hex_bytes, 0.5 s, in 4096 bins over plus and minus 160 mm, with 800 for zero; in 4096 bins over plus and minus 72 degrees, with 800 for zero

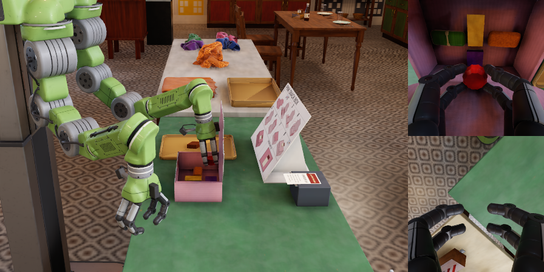R -145 637 932, 0 100 0, 65 0 76, 34, tips 18 -25 131, 18 25 130, -18 25 131, -18 -25 131. L 30 693 1439, 17 99 0, -1 0 100, 28, tips 19 20 146, 18 -24 146, -18 -24 146, -18 20 147. Base. Camera 797, 0 39 92, 100 -1 0

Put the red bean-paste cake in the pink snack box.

800800800800800800BBA8008008008008008008008008008008008008677FCA5F800800800E688008008008008237FF8008128008007F07F5800800800
